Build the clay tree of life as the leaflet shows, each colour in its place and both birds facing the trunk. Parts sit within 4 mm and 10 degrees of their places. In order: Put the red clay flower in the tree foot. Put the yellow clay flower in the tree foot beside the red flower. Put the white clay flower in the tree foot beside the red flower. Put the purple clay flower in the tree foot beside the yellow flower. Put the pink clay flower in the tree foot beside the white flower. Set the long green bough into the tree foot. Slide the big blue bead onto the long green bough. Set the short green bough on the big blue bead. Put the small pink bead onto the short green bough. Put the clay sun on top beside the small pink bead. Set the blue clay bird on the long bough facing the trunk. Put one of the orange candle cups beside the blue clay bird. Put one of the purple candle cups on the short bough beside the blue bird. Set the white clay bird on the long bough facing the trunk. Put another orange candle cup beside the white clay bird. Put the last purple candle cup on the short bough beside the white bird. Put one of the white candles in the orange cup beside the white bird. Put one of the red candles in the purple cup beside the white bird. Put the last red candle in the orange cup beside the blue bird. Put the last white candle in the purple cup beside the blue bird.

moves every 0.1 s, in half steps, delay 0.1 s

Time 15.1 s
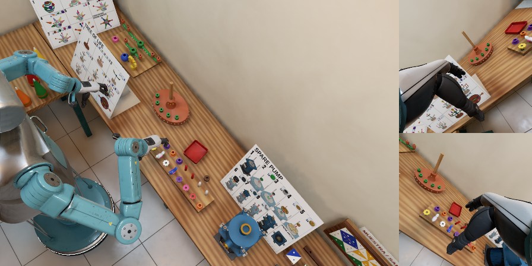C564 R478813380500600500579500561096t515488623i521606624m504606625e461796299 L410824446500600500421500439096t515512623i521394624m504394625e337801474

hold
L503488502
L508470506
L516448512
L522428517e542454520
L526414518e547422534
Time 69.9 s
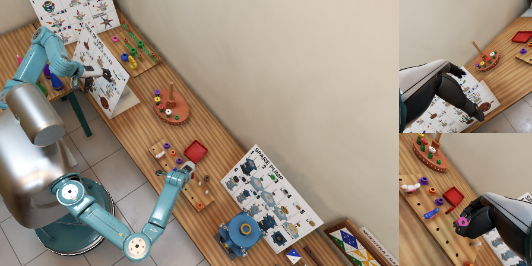C564 R515851377499600500559501581024t515527625i522565625m504565626e476802289 L415805452500600500421500439096t515512623i521394624m504394625e359785493

R486498606m500498499
R486498606
R486500606
R485500607i499496499e525496598
R486500606501498498500
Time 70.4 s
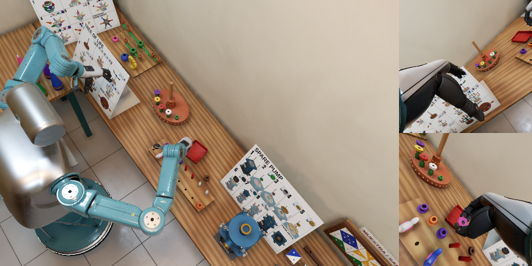C564 R511851406499600499559501581023t515527625i521565625m504565626e485802314 L415805452500600500421500439096t515512623i521394624m504394625e359785493

R488498607
R486500606
R486498606
R486498606e487496604
R486500606e479494605
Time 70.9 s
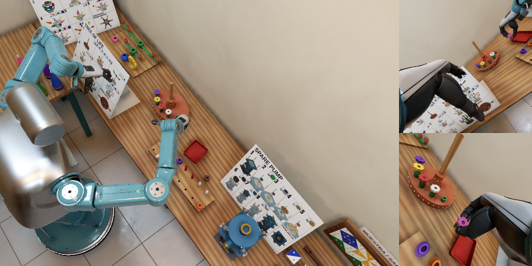C564 R507851434499600499558501581023t515527625i521565625m504565625e485802342 L415805452500600500421500439096t515512623i521394624m504394625e359785493

R486502603
R488508594
R492520562
R497530530
R501522508
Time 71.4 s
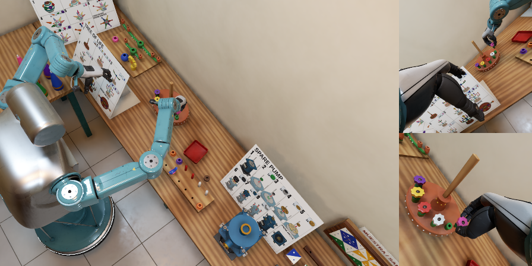C564 R504853454499600499558501581023t515527625i521565625m504565625e478804362 L415805452500600500421500439096t515512623i521394624m504394625e359785493

hold
hold
hold
hold
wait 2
R500506500497498500500
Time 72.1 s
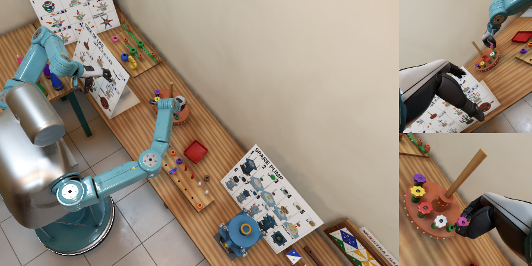C564 R504855454500600500558500582023t515527625i521565625m504565625e478805363 L415805452500600500421500439096t515512623i521394624m504394625e359785493

R500510500
R499512502497500500500
R500512500
R500510500
R500508500499500502500
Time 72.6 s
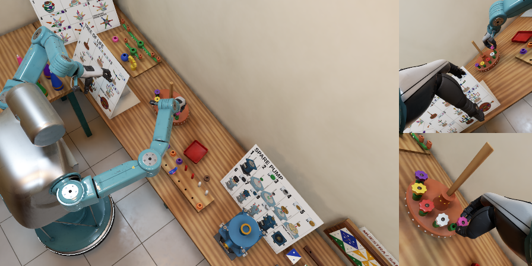C564 R504858454500600498558502582023t515527625i521565625m504565625e477806364 L415805452500600500421500439096t515512623i521394624m504394625e359785493

R500508500
R500508500
R500506500
hold
hold
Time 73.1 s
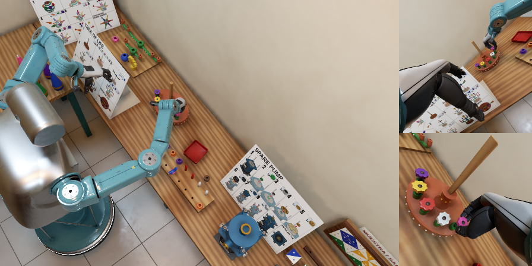C564 R504860454499600497558503582023t515527625i521565625m504565625e477807364 L415805452500600500421500439096t515512623i521394624m504394625e359785493

hold
R500508500t499506498
R500514500
R500514500
R500510500t500505499i500497499
Rt500502500i500499500m500499500
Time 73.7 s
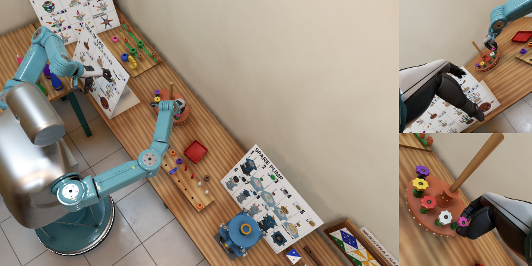C564 R504863454499600497558503582023t514527624i521565625m504565625e476808364 L415805452500600500421500439096t515512623i521394624m504394625e359785493

Rt500499500i500501500m500501500
Rt500499500i500502500m500502500
Rt500498500i500502500m500502500
Rt500498500i500503500m500503500
Rt500496500i500504500m500504500
Rt501497500m500504500
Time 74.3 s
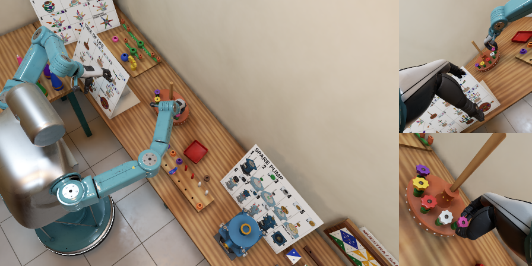C564 R504863454499600497558503582029t514524624i521569625m504568626e476809364 L415805452500600500421500439096t515512623i521394624m504394625e359785493

hold
Rt501500500
hold
hold
R501482496
R501462486
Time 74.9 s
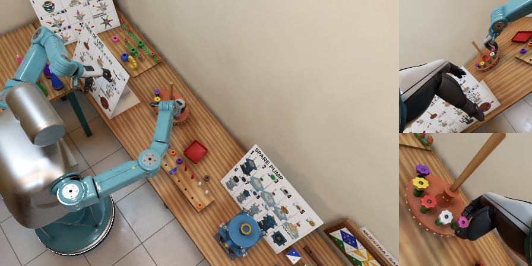C564 R504860454499600497558503582034t515522624i521571625m504571626e477808364 L415805452500600500421500439096t515512623i521394624m504394625e359785493

R501460453500502500500e528474448
R501470420500504500500e537476413
R502476400500506500500e535482396
R498476395500506500500e528486392
R494476394500506500500e519488394
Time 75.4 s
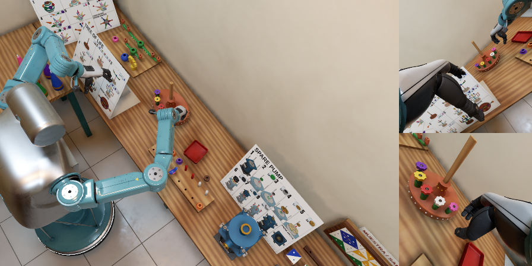C564 R504852431500600498561501579034t515522624i521571625m504571626e485802342 L415805452500600500421500439096t515512623i521394624m504394625e359785493

R493478395e511488395
R490476396500504503500
R488476395500506503500
R488476395499506502500
R488476395499504502500
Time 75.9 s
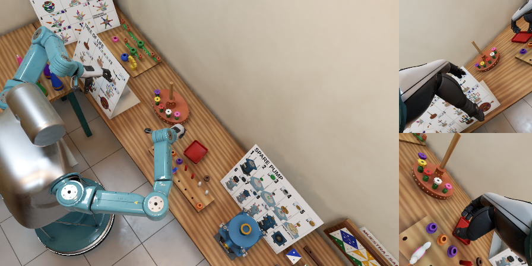C564 R502846406500600499564500577034t515522624i521571625m504571626e485800314 L415805452500600500421500439096t515512623i521394624m504394625e359785493

R488476395499504502500
R487474396500506500500
R481476397500506500500
R476476398499504502500
R470476401499504502500
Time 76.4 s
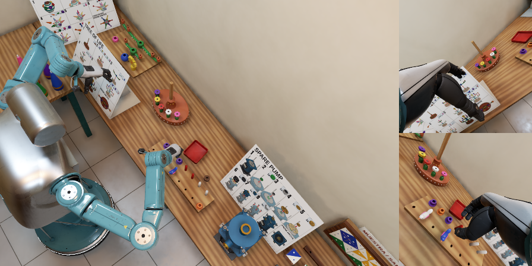C564 R497839376500600500568500573034t515522624i521571625m504571626e475799288 L415805452500600500421500439096t515512623i521394624m504394625e359785493

R469478410499504502500
R474484429499504502500
R481488452
R490494477
R496498492
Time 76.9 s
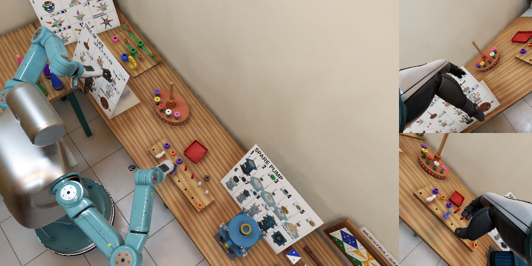C564 R492836362500600500569500572034t515522624i521571625m504571626e464799273 L415805452500600500421500439096t515512623i521394624m504394625e359785493

hold
hold
L500498500
R500492500e498492499 L500492500e501496498
R500480500501502498500e497482498 L498480499e501490496
R498468499e497470498 L497468498e498478493
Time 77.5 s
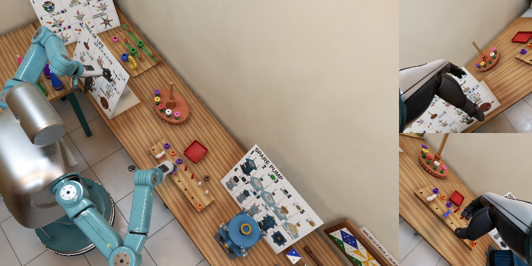C564 R492833362500600500570500572034t515522624i521571625m504571626e463797273 L415803452500600500421500439096t515512623i521394624m504394625e359784493

R498458499e497464500 L498458499e497470490
R500448500e499464502 L500450500e499466489
R500456500e499468502 L500456500501500498500e497468490
R500470500e497472500 L500468500e495474494
R500474500e497474500 L500474500e493478492
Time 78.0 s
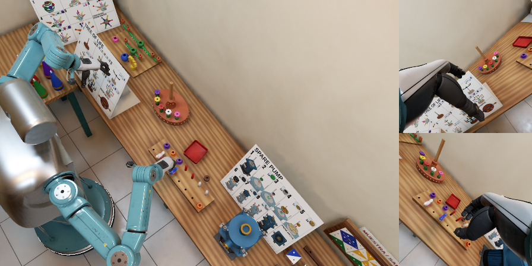C564 R491822362500600500570500571034t515522624i521571625m504571626e463788273 L415791452501600501421501439096t515512623i521394624m504394625e358776490

R500466500e497472500 L500468500e495472494
R500468500e497472500 L500468500e493472492
R500466500e497472500 L500468500e493472492
R500464500e497466500 L500462500e493468492
R500456500e497462500 L500456500e495462491
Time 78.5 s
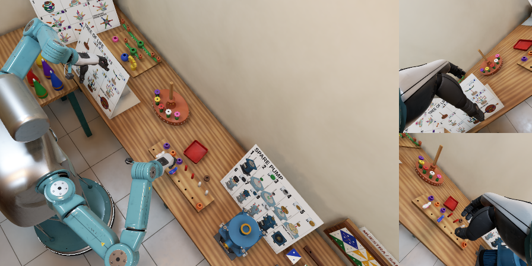C564 R491812362500600500570500571034t515522624i521571625m504571626e462780273 L415781452501600501421501439096t515512623i521394624m504394625e357768489

R500456500e499462502 L500456500e495462491
R500462500e499466502 L500462500e493466492
R502462501e499468502 L500462500e496466492
R500464500e499470502 L500464500e496470492
R500462500e499468502 L502462501e496468492
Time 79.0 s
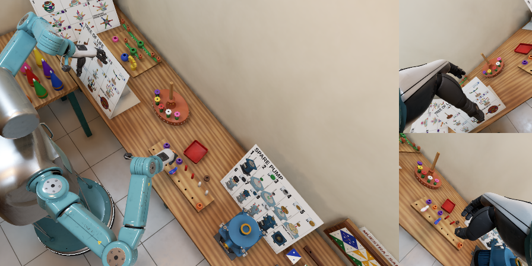C564 R491801362500600500570500571034t515522624i521571625m504571626e462771274 L415770452501600501421501439096t515512623i521394624m504394625e355759486

R500462500e498468503 L502462501e496466492
R502462501e498468503 L502462501499500502500e495464494
R502468501e498468503 L502468501e494466495
R502478501e499476502 L502478501e494476495
Re499494502
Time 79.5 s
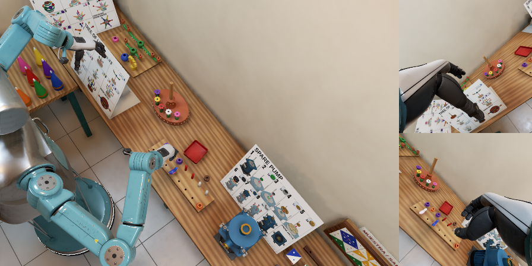C564 R492793362500600500570500571034t515522624i521571625m504571626e461763275 L415762452500600500421500439096t515512623i521394624m504394625e354750485

hold
hold
R500496500
hold
hold
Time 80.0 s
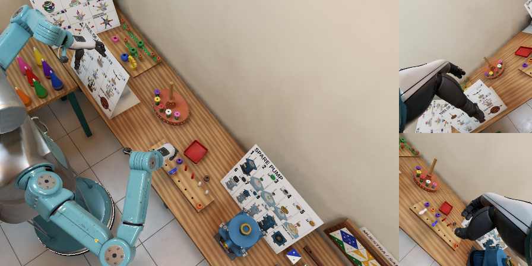C564 R492793362500600500570500571034t515522624i521571625m504571626e461763275 L415762452500600500421500439096t515512623i521394624m504394625e354750485

B502504496
R500500500 B507512488
B514521478
R498500506499500502500 B520530469
B525538461
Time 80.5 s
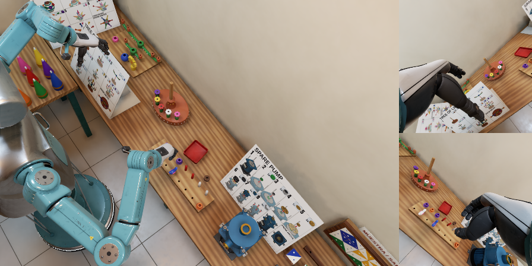C564 R491793363500600500574500567034t515522624i521571625m504571626e455763278 L420762458500600500417500444096t515512623i521394624m504394625e361750495

B529544455
R502498501 B533548450
B535551446
B536552444
B536552444
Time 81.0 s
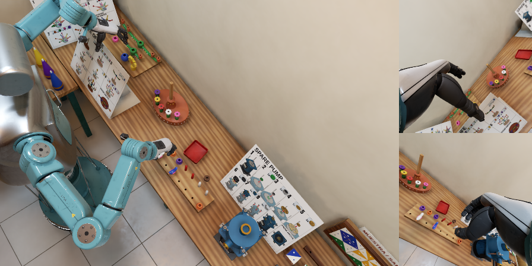C564 R488793370500600500587500549034t515522624i521571625m504571626e437763293 L440762478500600500407500463096t515512623i521394624m504394625e387750523

B535550446
B533547450
B529542456
B523536463
B518528471
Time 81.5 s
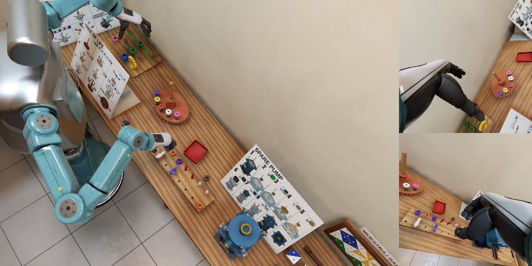C564 R488793376500600500594500533034t515522624i521571625m504571626e423763309 L459763490500600500402500480096t515512623i521394624m504394625e416750545

B513519480
B506510489
hold
R496500497
hold
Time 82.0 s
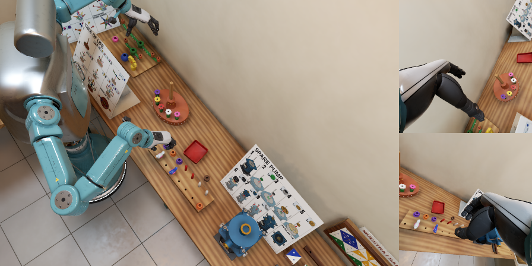C564 R487793376500600500595500530034t515522624i521571625m504571626e420763313 L462762491500600500402500483096t515512623i521394624m504394625e423750549

hold
hold
hold
hold
Le493488507
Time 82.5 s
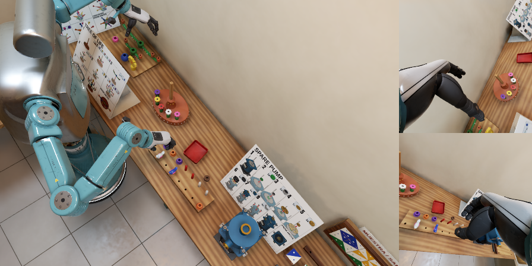C564 R487793376500600500595500530034t515522624i521571625m504571626e420763313 L462762491500600500402500483096t515512623i521394624m504394625e423750549

Le481464513
Re500498500 Le470448521
Le466442518
Le467444513
Le468446509
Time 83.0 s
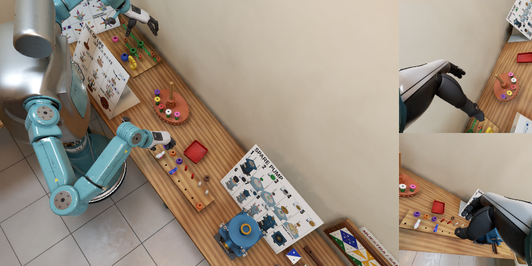C564 R487793376500600500595500530034t515522624i521571625m504571626e420763313 L462762491500600500402500483096t515512623i521394624m504394625e416738553

Le466446506
Le465444504
Le465448500
Le476464500
hold
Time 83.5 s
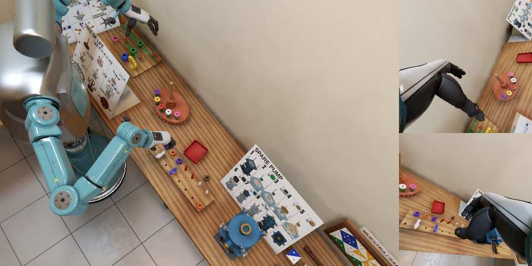C564 R487793376500600500595500530034t515522624i521571625m504571626e420763313 L462762491500600500402500483096t515512623i521394624m504394625e408725553

hold
hold
hold
L499512518498494500500t500498501i500502501m500503500
L497528538496488499500t500492501i500508501m500508500
L495546562494484497500t500489501i500511501m500512500
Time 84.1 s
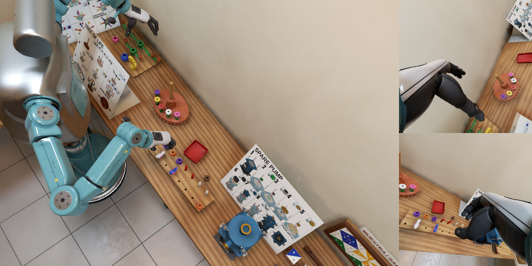C564 R487793376500600500595500530034t515522624i521571625m504571626e420763313 L462764493500600499402500480096t515511623i521396625m504395625e405727556

L494558578492478497500t500488500i500513500m500512500
L493566586491476496500t500488500i500511500m500512500
L493568588491476496500t500488500i500511500m500512500
L491568588491474496500t500493500i500511500m500512500
L491566588491474496500t500491500i500505500m500502500
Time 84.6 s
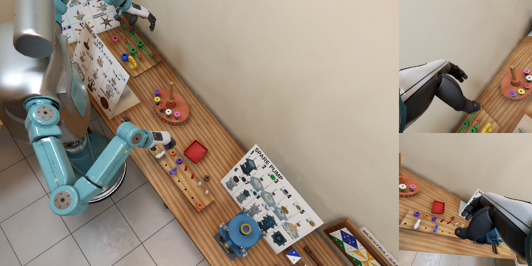C564 R487793376500600500595500530034t515522624i521571625m504571626e420763313 L460780515505600491408501460062t515492624i521415626m504415625e390742569

L487566587491474494500t500499500i500501500m500501500
L485568587493476495500i500501500m500501500
L481568586493476495500t500489499i500509499m500506499
L479566586493474495500t500498500i500502500m500502500
L475566585493474493500t500492500i500504500m500503500
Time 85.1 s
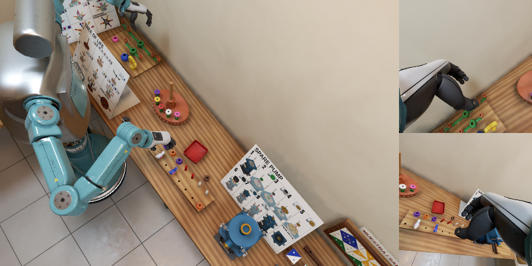C564 R487793376500600500595500530034t515522624i521571625m504571626e420763313 L456798538512598485420501440047t515484624i521424625m504421625e370755575

L473568583493474493500t500503500i500497500m500500501
L471568582493474493500i500498500
L471568582493476493500m500499500
L472570578493478493500e451514491
L475576573495480495500e467512492
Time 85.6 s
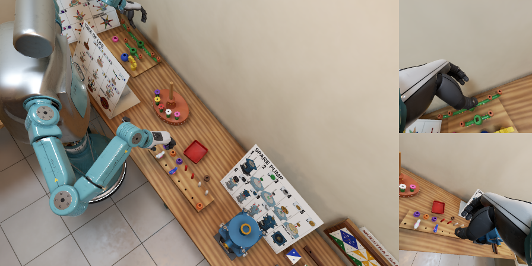C564 R487793376500600500595500530034t515522624i521571625m504571626e420763313 L449817560522596482436501423049t515485624i521421625m504421626e353759574

L481582560497484495500e489508496
L490584547497488495500e508504499
L496586534498492498500e528504505
L500588524
L503590519
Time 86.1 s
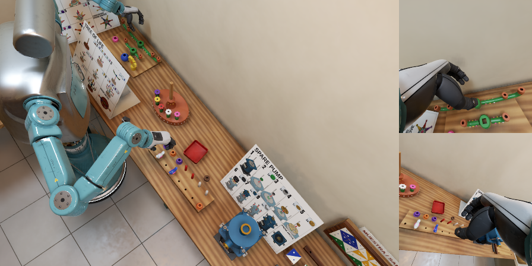C564 R487793376500600500595500530034t515522624i521571625m504571626e420763313 L446842574527595482445500416050t515486624i521421625m504420625e356761574

L503588517
L503588515
L503586515
L504570513
L503550509
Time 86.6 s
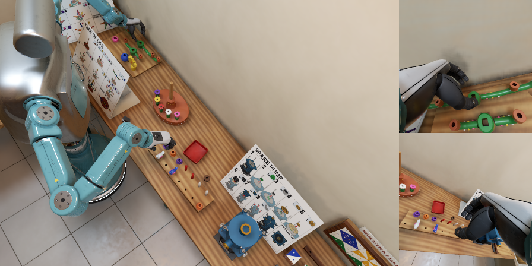C564 R487793376500600500595500530034t515522624i521571625m504571626e420763313 L447864578527595482445500416050t515486624i521421625m504420625e371766574

L501524504
L500506502
hold
hold
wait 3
L502512500
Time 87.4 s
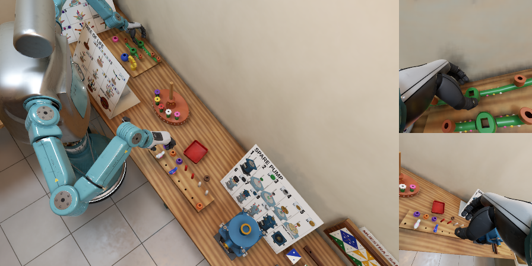C564 R487793376500600500595500530034t515522624i521571625m504571626e420763313 L447868578527595482445500416050t515486624i521421625m504420625e373768574

L502524500e509518495
L502532500e511528494
L500536498
L500532498
L500524500
